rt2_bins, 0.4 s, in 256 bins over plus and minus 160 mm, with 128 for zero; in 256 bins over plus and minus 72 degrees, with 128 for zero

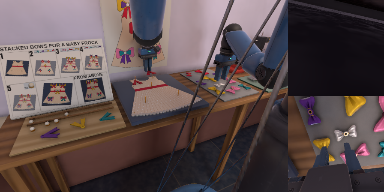R 360 -333 61, 0 0 -100, 0 -100 0, 37. L 608 -22 70, -1 -1 -100, -2 -100 1, 14. Base. Camera -182 334 389, 80 -33 -50, -39 -92 -1

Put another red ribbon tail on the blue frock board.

0 128 128 128 128 128 128 156 127 120 126 128 128 127 255 128 128 128
